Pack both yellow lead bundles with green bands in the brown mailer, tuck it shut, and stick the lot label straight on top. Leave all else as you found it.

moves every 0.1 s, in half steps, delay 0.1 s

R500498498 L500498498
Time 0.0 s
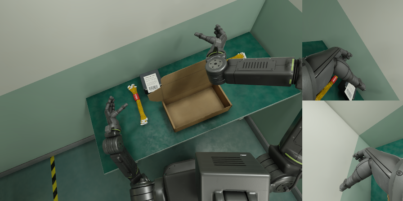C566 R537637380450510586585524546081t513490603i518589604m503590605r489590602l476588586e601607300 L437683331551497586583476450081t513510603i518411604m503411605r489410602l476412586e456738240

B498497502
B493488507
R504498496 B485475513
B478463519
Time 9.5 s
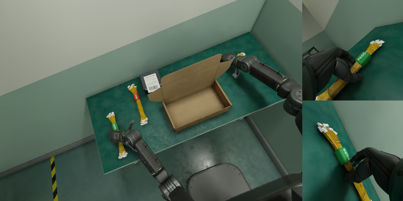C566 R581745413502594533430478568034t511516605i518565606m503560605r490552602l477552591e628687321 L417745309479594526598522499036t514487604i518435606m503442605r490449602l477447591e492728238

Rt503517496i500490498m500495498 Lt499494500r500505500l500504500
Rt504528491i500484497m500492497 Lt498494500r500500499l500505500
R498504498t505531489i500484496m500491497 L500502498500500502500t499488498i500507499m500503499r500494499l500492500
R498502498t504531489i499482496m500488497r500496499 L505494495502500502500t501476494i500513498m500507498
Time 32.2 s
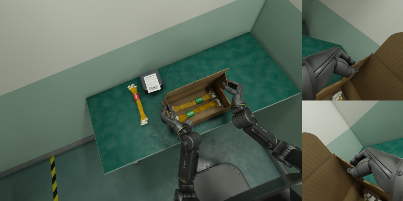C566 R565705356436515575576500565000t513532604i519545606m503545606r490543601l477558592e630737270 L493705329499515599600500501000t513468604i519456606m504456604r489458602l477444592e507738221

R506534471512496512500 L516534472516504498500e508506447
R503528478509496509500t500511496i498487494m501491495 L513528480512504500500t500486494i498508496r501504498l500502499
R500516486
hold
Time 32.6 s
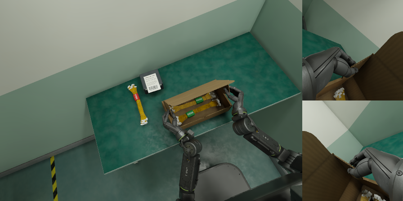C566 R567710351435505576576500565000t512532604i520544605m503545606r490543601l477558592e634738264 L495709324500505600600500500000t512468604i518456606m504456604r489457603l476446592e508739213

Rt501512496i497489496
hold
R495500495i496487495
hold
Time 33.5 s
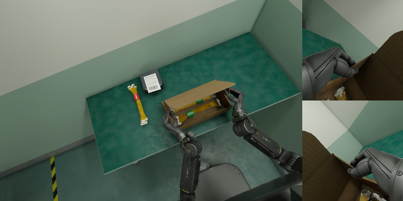C566 R567710351435505576576500565000t512532604i516544606m503545606r490543601l477558592e634738263 L495710324501505600600501499003t512470604i517455606m503455605r489456603l476446591e508739213

Lt500502499i500497500m500497499r500497500l500496500
Lt500509500i500487500m500490500r499490499l500491500
Lt500513500i500482498m500487500r500488500l501490500
Lt500510501i500481497m500484501r500489499
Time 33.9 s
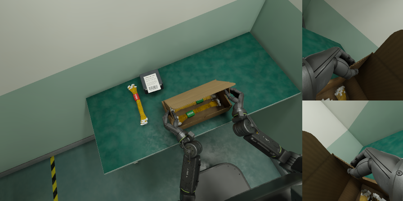C566 R567710351435505576576500565000t512531604i516544605m503544605r490543601l477558592e634738263 L496710324501505600600500499015t512475604i517447607m503448604r488449603l476439591e508739213

Lt500504501i501494499m500492501r501491499l501497500
Li501502500m500498501r501495499l500501500
Lr501498500l500503500
Lm500502500
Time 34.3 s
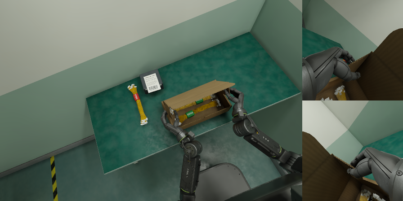C566 R567710351435505576576500565000t512531604i516543605m503544605r490543601l477558592e634738263 L496710324501505600600500499032t512482605i518437605m503438605r489439602l477435591e508739213

hold
L497492492500506502500i500501500
L496480483499518504500
L492462473497534508500
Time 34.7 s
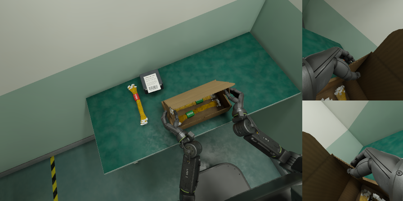C566 R567710351435505575576500565000t512531604i516543605m503544605r490543601l477558592e634738263 L496709324505506600600501495030t512482605i518439605m503439605r490439602l477437591e506738211

L489444462496550514500e360446448
L490424458493562521500e320410444
L490410460494568527500e301370449
Ri501487494m500493497 L490396468494568531500e306332460
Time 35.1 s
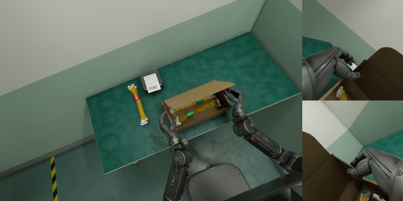C566 R567710351435505575576500566000t512531604i516543605m503544605r490543601l477558592e634738263 L495699318534511593593510465030t512482605i518440605m503439605r490439602l477437591e480726203

L491388479495568536500e322300473
L494384487496568540500
R496502497 L499388494496566542500
L512400502498560544500
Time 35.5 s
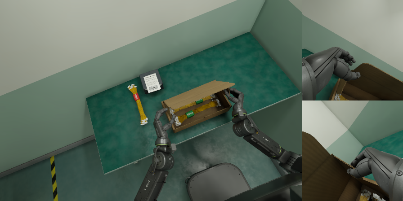C566 R567710351435505576576500565000t512531604i515543605m502544606r490543601l477558592e634738263 L496681315564524573568527432030t512482605i518440605m503439605r490439602l477437591e454693200

L531420510499552546500
L553440522501546551500
L578458533502544555500
L600470538502544559500
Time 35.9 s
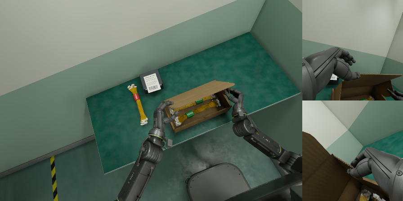C566 R567710351435505576576500565000t512531604i515543605m502544606r490543601l477558592e634738263 L503671317572544553537541416030t512482605i518440605m503439605r490439602l477437591e448674208

L613478540501538561500
L620488537500526559500
L621500531495502552500
L615512529494478542500
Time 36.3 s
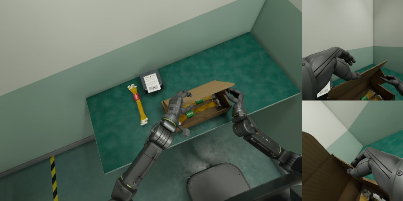C566 R567710351435505576576500565000t512531604i515543605m502544605r490543601l477558592e634738263 L522670323562567541507547412030t512482605i518440605m503439605r490439602l477437591e450671229

L610520524493458533500
L594522523498450526500
L569528524499458518500
L543532522500470512500
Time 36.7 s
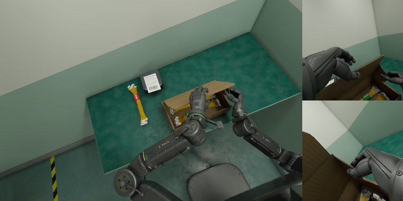C566 R567710351435505576576500565000t512531604i515543605m502544605r490543601l477558592e634738263 L536673328541577550518546413030t512482605i518440605m503439605r490439602l477437591e457673247

L518532519
Rt500513495 L502524512
hold
L498506502
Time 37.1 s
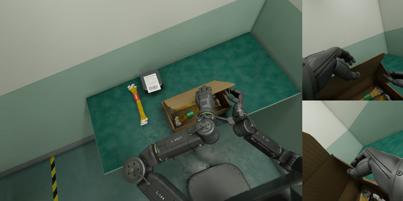C566 R567710351435505576576500565000t512531604i515543605m502544605r490543601l477558592e634738263 L540679331533578553524547415030t512482605i518440605m503439605r490439602l477437591e464677257

hold
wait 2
L499498496t500497499i500501500m500501500r500501500l500503500
L497498495t500494499i500504500m500505500r500505500l500506500
L497498495498500500500t500495500
